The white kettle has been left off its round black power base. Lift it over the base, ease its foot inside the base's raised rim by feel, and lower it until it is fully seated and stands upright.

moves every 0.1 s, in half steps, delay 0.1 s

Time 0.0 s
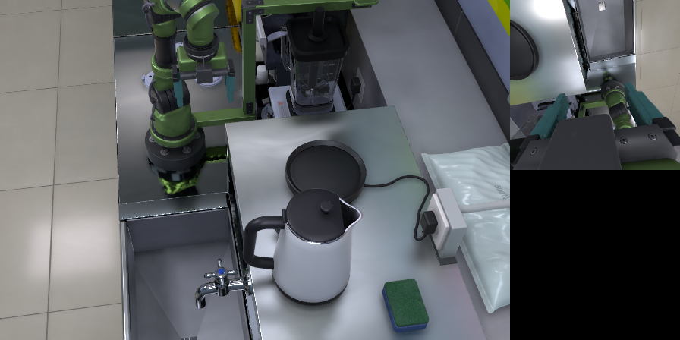C550 R478751502500600500401500485094e452736562

hold
R501502496497500499500
R504502488493502498500
R508504476484504497500
R513506466477504495500
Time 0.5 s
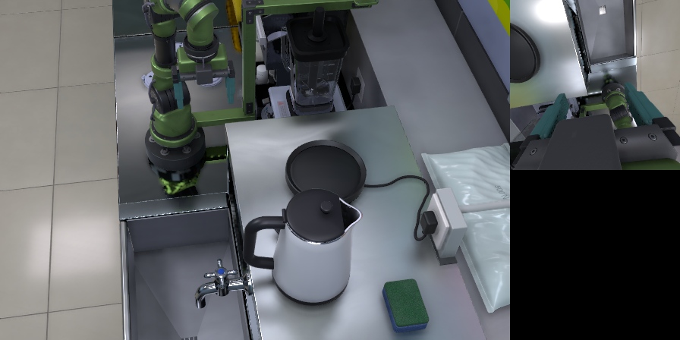C550 R478751500501600496401500486094e451736562

R518508455471504495500
R519508447466506495497
R522508441466508493500
R522506441463508492491
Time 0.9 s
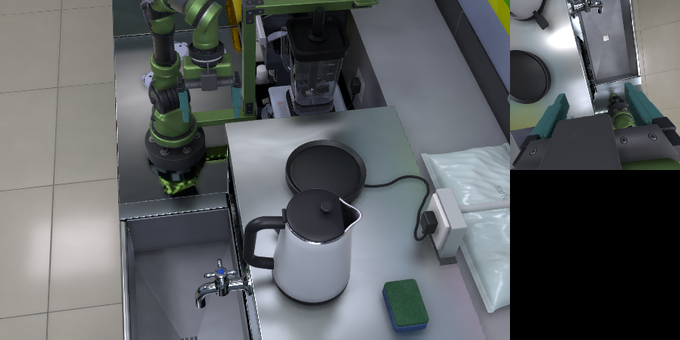C550 R482753490504597475401501489094e450735565

R522506443463506492500
R522506441463506492488
R523504439463506492500
R523504439464508494492
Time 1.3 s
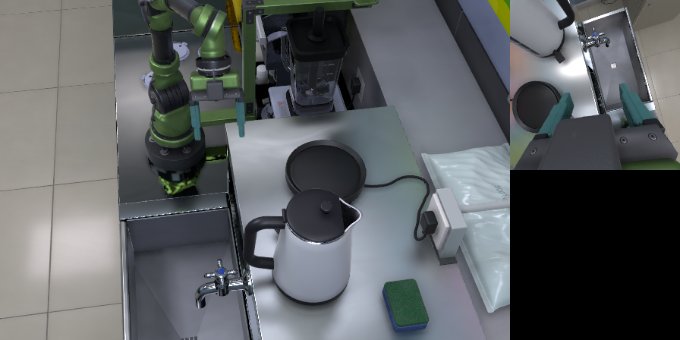C550 R487755478508587451400505494078e448735569

R523504439464508494500
R523506439464506494493
R522506437464506494500
R522504437464506494496
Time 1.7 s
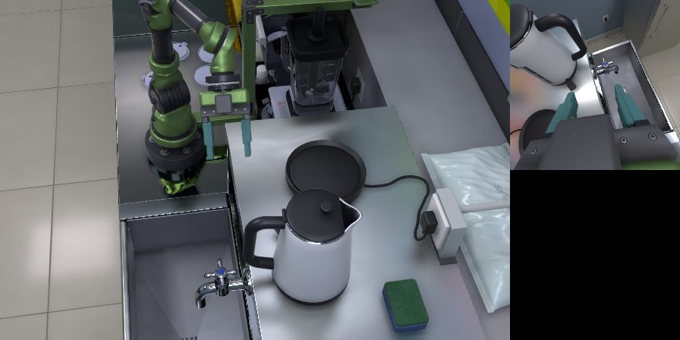C550 R492756465508571430400509497063e448735570

R522504435464506494500
R521506433464508494500
R521508433464508494500
R521510433464506494500
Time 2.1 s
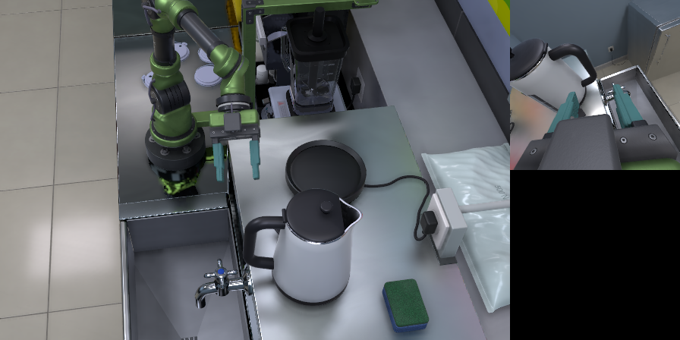C550 R497757451507550414401513500059e450735567

R520510436466506493500
R518510443469506492500
R513510453476504493500
R509508465486502496500
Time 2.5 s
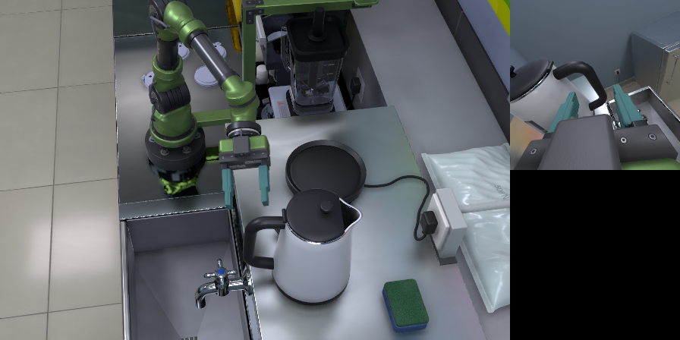C550 R501760438505529404402517500059e455736559

R505504479
R504502492
hold
R500500500
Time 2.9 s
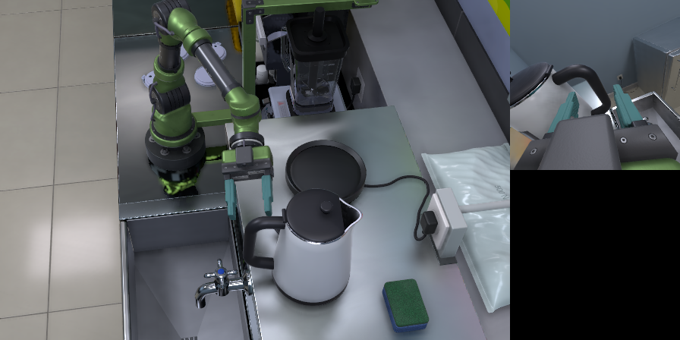C550 R502761435505525403402518500059e458737555

hold
R499502492
R500506477500500500493
R500508464
R502510457
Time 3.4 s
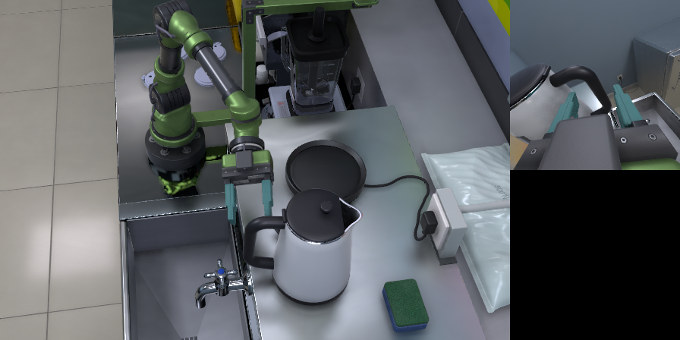C550 R502761431505525403402518500059e458738553

R502508457
R501502460500500500493
R501498466
R501498472
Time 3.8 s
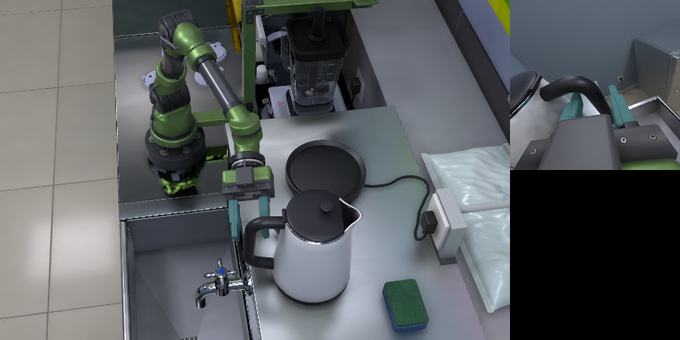C550 R503762422505525403402518500045e462740546

R502500480
R501500491
hold
R501498502498500501493
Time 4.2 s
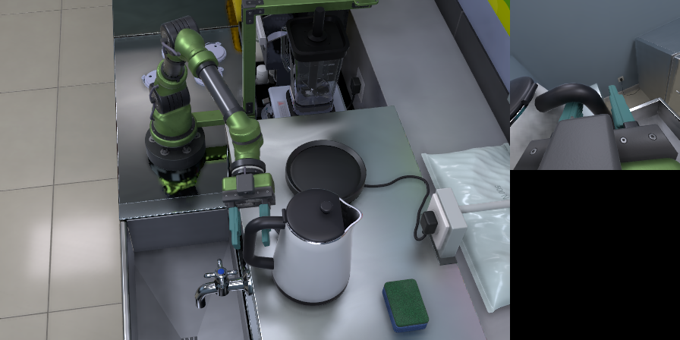C550 R503762419505525403402518500045e463742543

hold
R500500500
R497500499499500498493
R497500499
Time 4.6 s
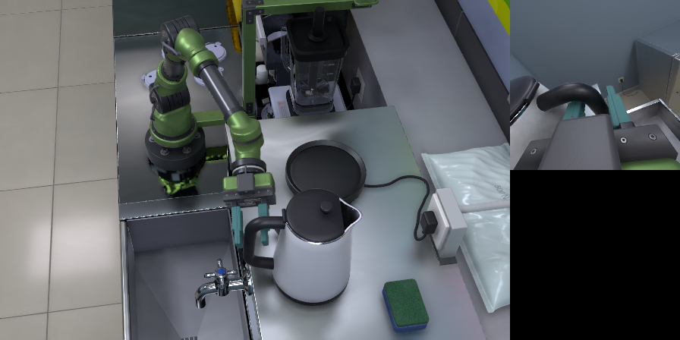C550 R503762419505524403402518499035e463742543

R496500499501500497493
hold
R503496501501500496500
hold
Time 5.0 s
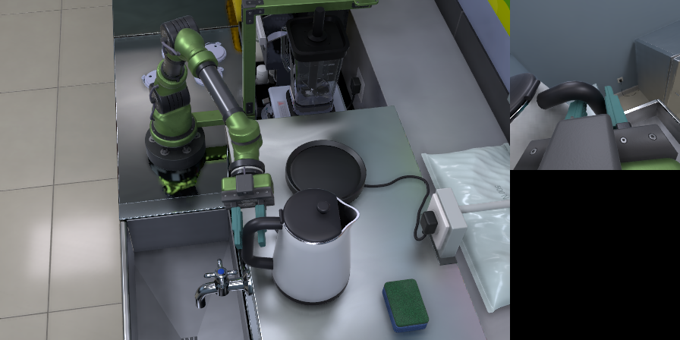C550 R502763419505524403401517499032e463742543

R502498499501500496493
R500498500500500494504
R503496501501500491504
hold
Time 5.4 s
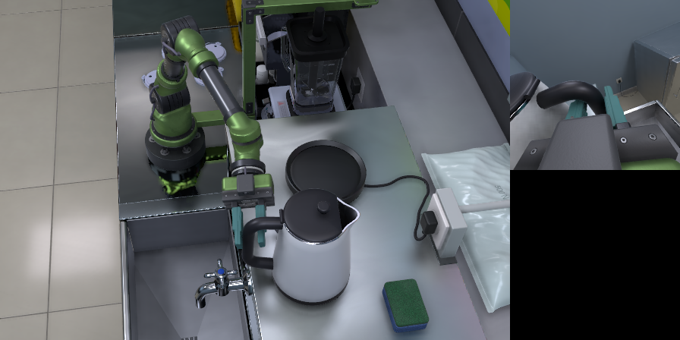C550 R502763419504524403401515500031e463742543

hold
hold
hold
R503482501
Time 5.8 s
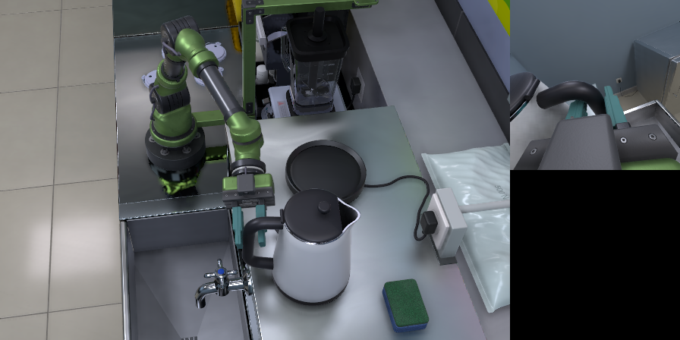C550 R503763419504524403401515500031e463742543

R504466505
R505442520499498490500
R508428540
R515428567497494486500
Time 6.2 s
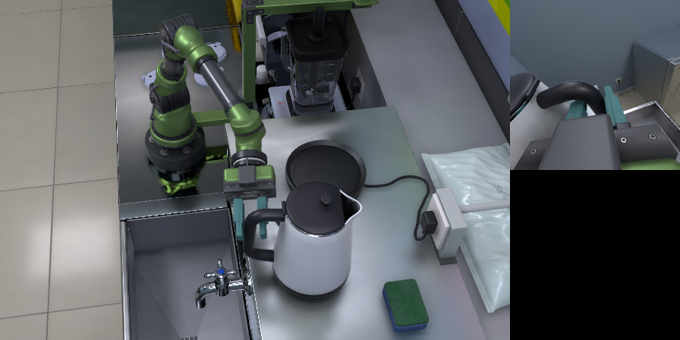C550 R503757422504525403401514499031e462741544

R522444586499492490500
R526462599497490492500
R525476601498490494500
R527484605500488494500
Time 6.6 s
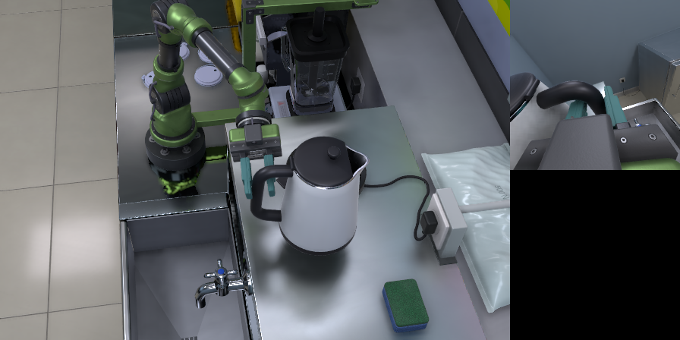C550 R508748440510524403401513493031e457737556

R524490604501490491500
R524498604500490489500
R523504600500492489500
R521510590501494491500
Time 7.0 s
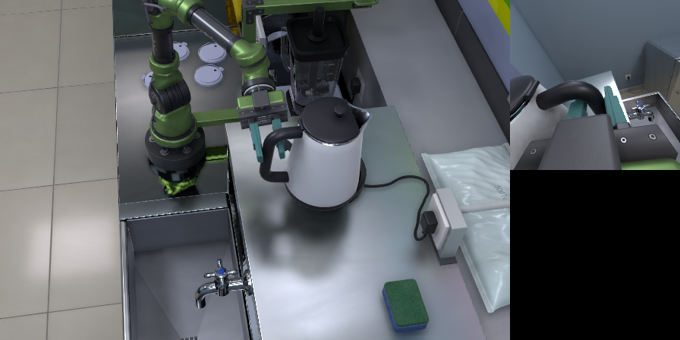C550 R513748462517523404402512485031e449735571

R516512575501496491500
R510512552
R507510532502498489500
R503506514
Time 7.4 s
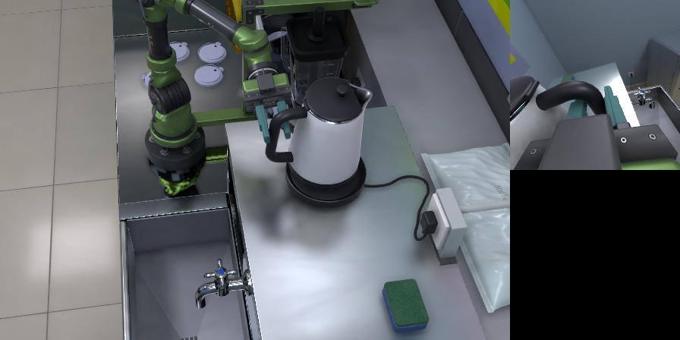C550 R516751476520523405402511482031e444736579

hold
R500494500
hold
R501494502504500488500
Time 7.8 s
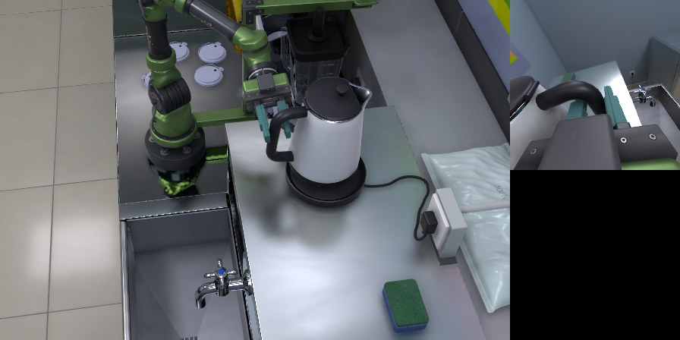C550 R516752477520523405402512482031e443736580

hold
R501494497500500487500
R504496492497500486500
R503502490497502486500
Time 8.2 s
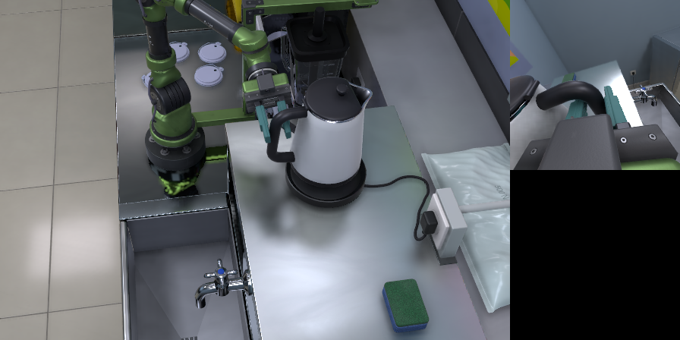C550 R516752477521522405403514482031e443736580

R502506493498502488500
R501510496499500490500
R501512497
R503512501501500491500
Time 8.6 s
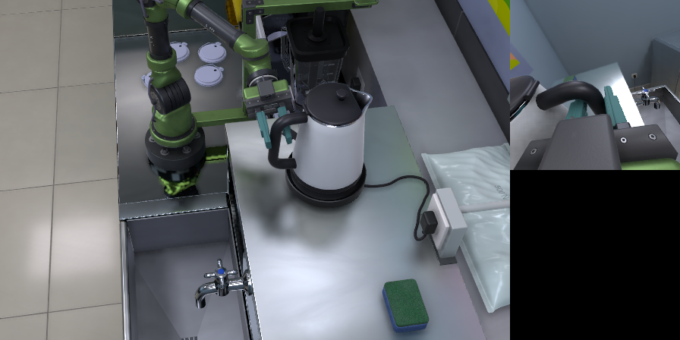C550 R517755475521519404403515482031e444736579

R503510501
R503508501501500491500
R503506501
R501502502
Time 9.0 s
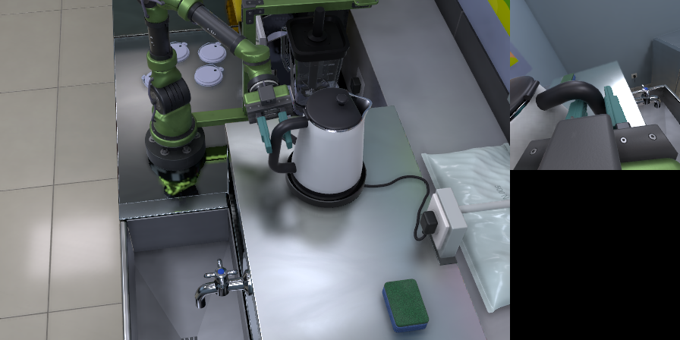C550 R517758475521518404403513481031e445736578

hold
R500498500504500492500
hold
hold
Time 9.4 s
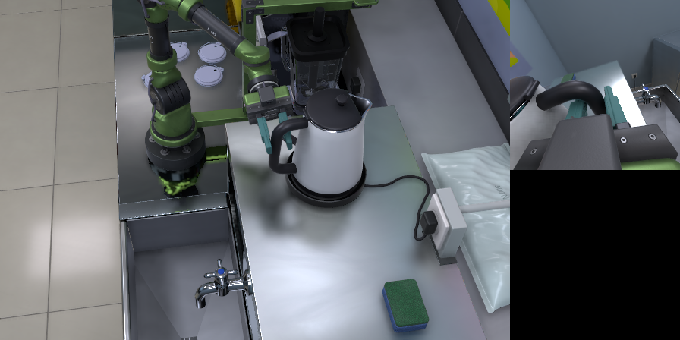C550 R517758475521518404403514481031e445736578

R500502500501500502510
R500502500501500502507
R500502500
hold
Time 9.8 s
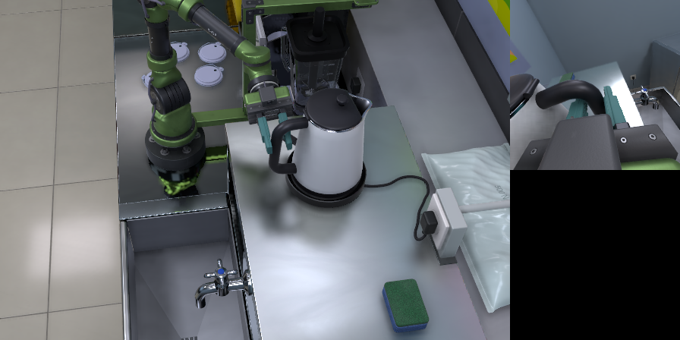C550 R517758475521518404402511481031e445736578

hold
hold
R499506504500500500503
R498510511500500500500
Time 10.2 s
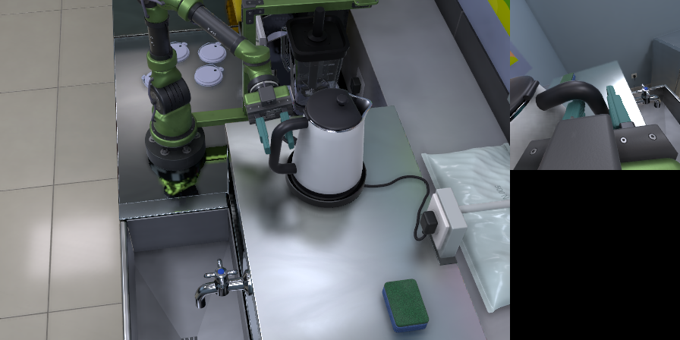C550 R517758475521519404403513481038e445736578

R496510525500500500515
R491502539
R487492553
R484486567
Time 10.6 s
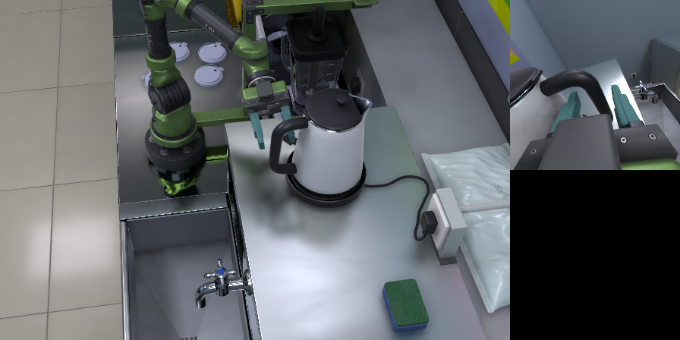C550 R516759480521518404403513481053e442736581

R477482567500500500521e455516539
R468476558
R466478542500500500512
R472482529
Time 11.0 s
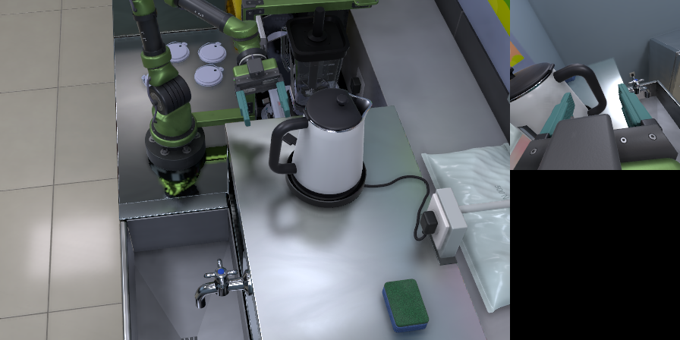C550 R510755495521518404403513481080e433740590

R482490515
hold
hold
hold
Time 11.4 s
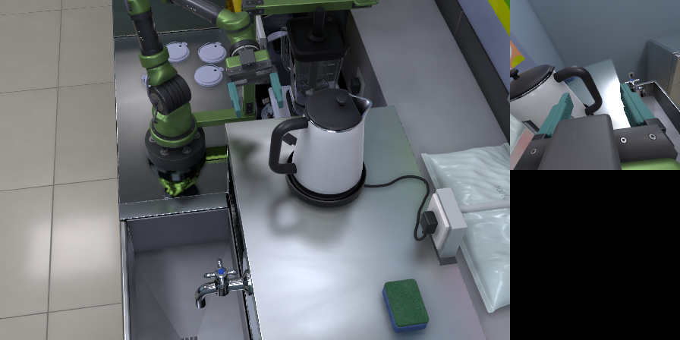C550 R507753498521518404403513481080e429742594

hold
hold
hold
hold
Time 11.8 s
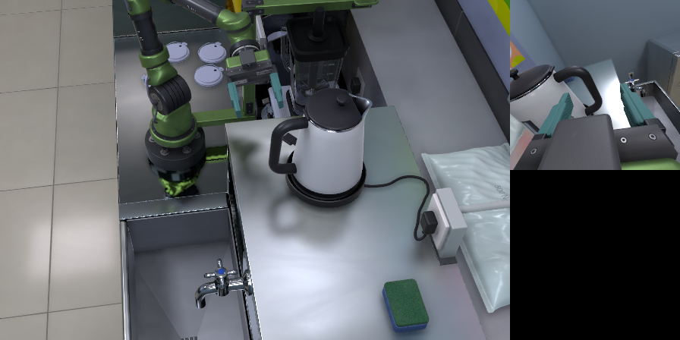C550 R507753497521518404403513481080e429742594

hold
hold
hold
hold
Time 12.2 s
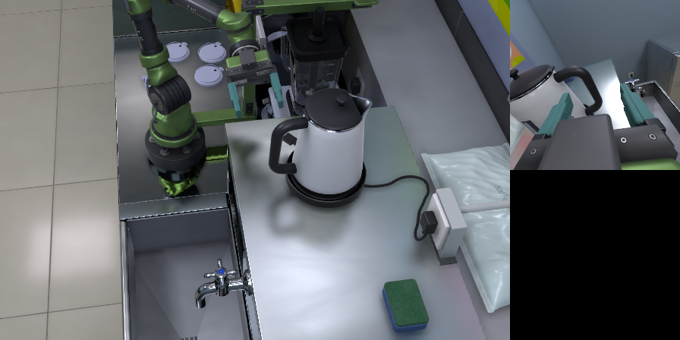C550 R507753497521518404403513481080e429742594

done
